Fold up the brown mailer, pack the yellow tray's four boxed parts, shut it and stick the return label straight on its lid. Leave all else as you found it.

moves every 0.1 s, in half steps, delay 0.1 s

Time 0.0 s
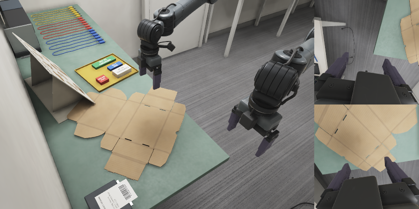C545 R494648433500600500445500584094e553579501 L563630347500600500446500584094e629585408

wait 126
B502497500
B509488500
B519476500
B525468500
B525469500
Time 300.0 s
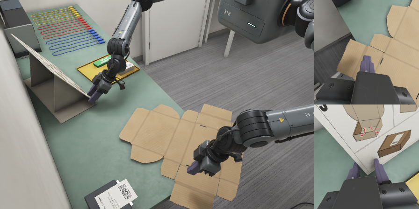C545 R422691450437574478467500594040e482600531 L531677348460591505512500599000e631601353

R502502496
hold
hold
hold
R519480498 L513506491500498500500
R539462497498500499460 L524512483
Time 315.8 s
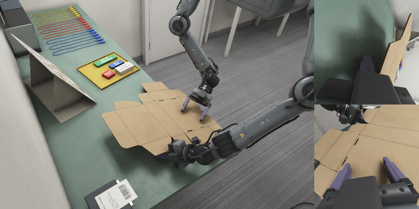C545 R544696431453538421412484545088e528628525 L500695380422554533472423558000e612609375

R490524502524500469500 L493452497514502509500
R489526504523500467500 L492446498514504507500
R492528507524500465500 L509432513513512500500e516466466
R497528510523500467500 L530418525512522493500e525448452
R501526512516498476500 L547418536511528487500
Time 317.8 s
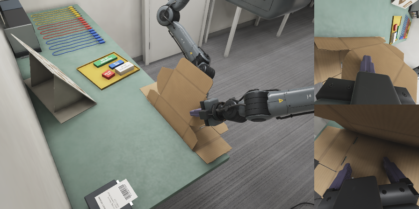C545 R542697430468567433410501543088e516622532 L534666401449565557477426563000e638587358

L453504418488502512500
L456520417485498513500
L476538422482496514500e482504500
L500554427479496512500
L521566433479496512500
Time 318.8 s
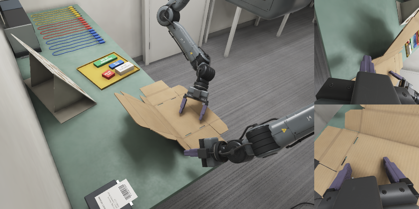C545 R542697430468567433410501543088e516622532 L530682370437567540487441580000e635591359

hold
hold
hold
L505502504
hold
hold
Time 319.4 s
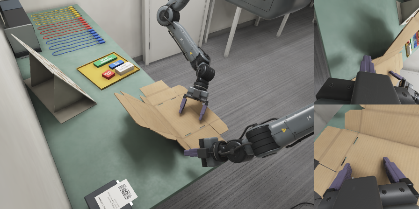C545 R542697430468567433410501543088e516622532 L531682371437567539487441580000e635591359

hold
L488538506
L475570515
L467562542
L468534558
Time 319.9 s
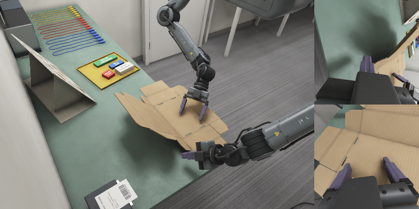C545 R542697430468567433410501543088e516622532 L527692373437567540487441579000e627598363

L499504553498500499500
L534482541e539482488
L551474538
L552480545
L538480556
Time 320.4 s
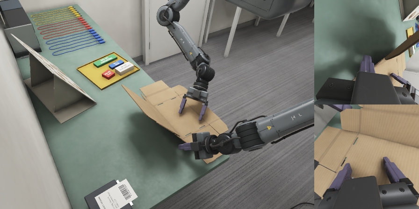C545 R542697429468567433410501543088e516622532 L530689385437567539487441580000e635595362

L522480561
L511490565
L504502566
L493510565
L480512559
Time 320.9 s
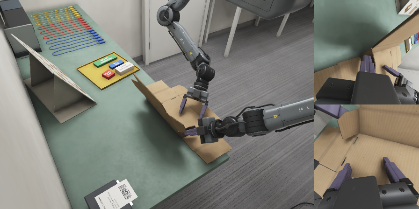C545 R542697430468567433410501543088e516622532 L533686400437567539487441580000e638597363

L467508555
L466502543
L503492499e499492493
L547488458e535466479
L576494452
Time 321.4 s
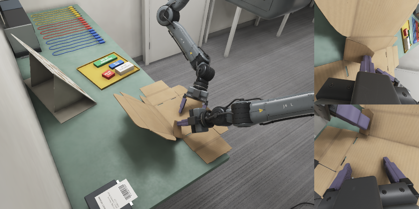C545 R541697430468567433410501543088e515622532 L529686408437567539487441580000e637598364

L588502474
L589508490
R504520511502500492460 L588512498
R505494509502500492460 L580512527489498504500
R501470507501502489460e478486518 L570510562477496507500
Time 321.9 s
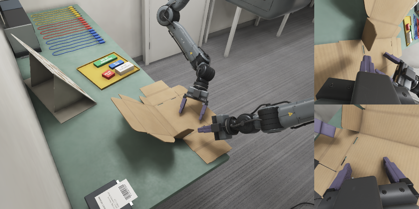C545 R542697430468567433410500543088e515621533 L553687402437567538487442581000e654590363

R488468497503504479500 L564506580472494507500
R476490491509504471460 L559504575472494508500
R475502488511506468460 L562506574472494508500e528528529
R478504491513506468460 L563508577472494509500
R475504492513504468460 L561508576472494508500
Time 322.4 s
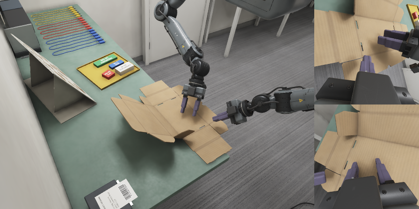C545 R537693429484579440415520549034e512620540 L572689426430570515486467593000e663596370

R473502491511504468466 L559512575472494507500
R475504492512506466500 L542532569477496507500
R476502491514506467500e498498472 L519558562484498506500
R474502490513504468500e492494465 L492578549492498503500
R476502491512504470500e492494465 L468582534
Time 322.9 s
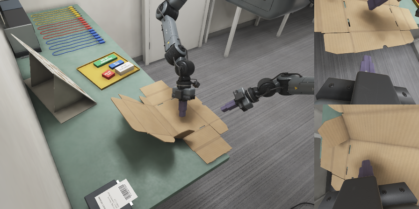C545 R530693426507586450427538557000e513620536 L580701444427568500484483597000e665615389

R487514496507502481500 L440560505
R496526498 L423532481e450522503
R501532503 L446512478
R500532504500500500500 L482498491
R502522505 L504472502499504497500
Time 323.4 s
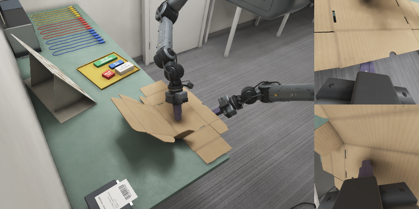C545 R528698425514587452431543558000e514620533 L567709443427568500484483597000e656620392

L505446503498510495500
L499434497497516492500
L490434493498520490500
L477436487498524486500
R504518506 L470442483497528483500
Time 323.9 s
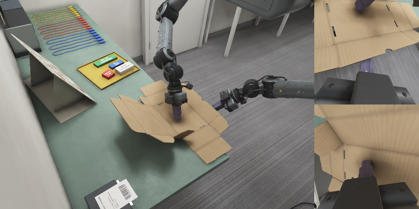C545 R528698425514587452431544558000e514620533 L566694441434575509498486599000e657611380

L464452478497530483500
L458464476497530483500e449462449
L449476471496530485500e438472459
L442488468497526488500e433484472
L441504465499522488500
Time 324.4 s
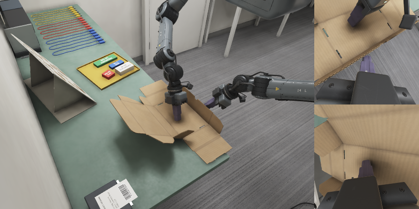C545 R528698425514587452431543558000e514620533 L555687434451584522523487597000e643603368

L445516467499520488500
L464512478
L490500493
L535490510
L571484519
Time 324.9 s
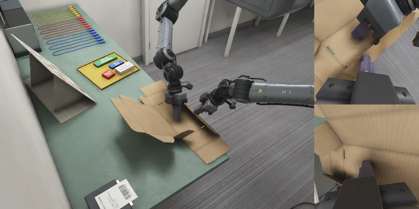C545 R528698425514587452431544558000e514620533 L548688430458587526531486594000e637602367

L594502512
L592522498
L583528475
L574526453500502500500
L563520433
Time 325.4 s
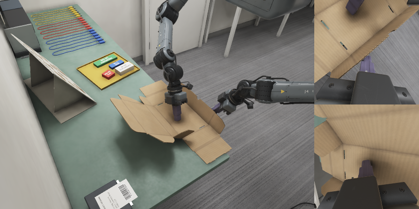C545 R528698425514587452431544558000e514620533 L571691429458587526530486594000e655594365

L552512429
L529506454
hold
hold
hold
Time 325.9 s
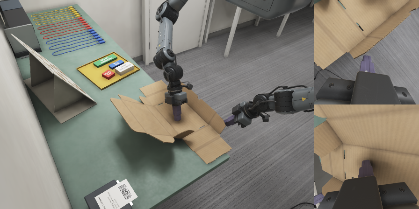C545 R528698425514587452431543558000e514620533 L580693417458587526531487594000e660587363

L502500501
hold
hold
L503500499
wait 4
L496498498
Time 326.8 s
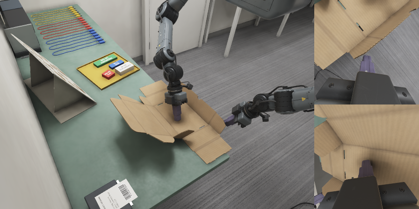C545 R528698425514587452431543558000e514620533 L580693417458587526531487594000e660587363

L474490490e481500493
L450484480
L437484474
L438488477
L436490494
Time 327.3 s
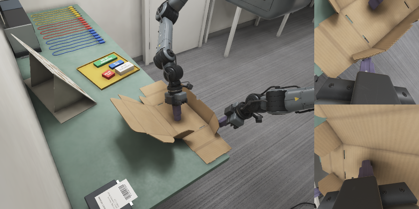C545 R528698425514587452431543558000e514620533 L567690412458587526531486594000e653589362

L440490513
L455492543
L467494560
L471490564
L474486554e464524510
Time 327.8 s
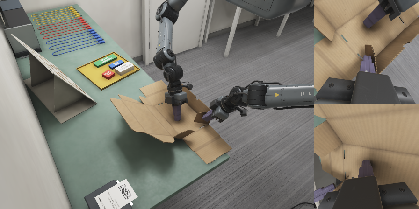C545 R528698425514587452431543558000e514620533 L555687422458587526531487594000e642597364

L495492506e490498497
L517502455e521474488
L522506426e527466484
L510504425
L496504425
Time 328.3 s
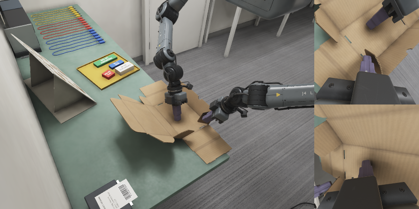C545 R528698425514587452431543558000e514620533 L556687410458587526531487594000e645592361

L494504430503498499500
L511506445512488499500
L535506464522480500500
L548506470527476500500
L547504472527476500500
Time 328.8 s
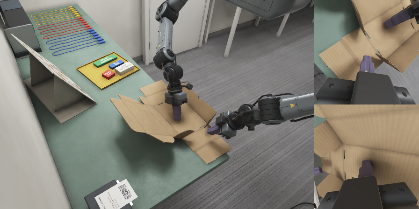C545 R528698425514587452431543558000e514620533 L562688397454582534516471594000e652586360

L547504472527476500500
L547506472527474500500
L547504472527476500500
L545504471527476500500
L545506471527476500500
